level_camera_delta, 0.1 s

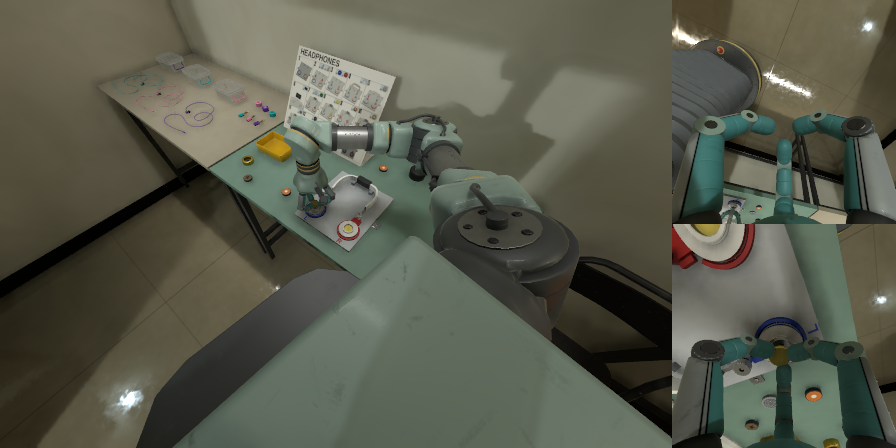R -68 544 447, 1 100 0, -100 1 6, 18, tips 0 -20 133, 11 6 132, -16 9 132. L -468 384 -96, 0 100 0, -96 0 -28, 22, tips 0 19 133, 17 -10 132, -17 -9 133. Base. Head -41 55. Camera 583, 0 82 57, 100 0 0

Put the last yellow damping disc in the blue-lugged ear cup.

R500509500500500501485t500506496i498499499m503496498 L500500500500500500501t500499500i500500500m500500500 E501500
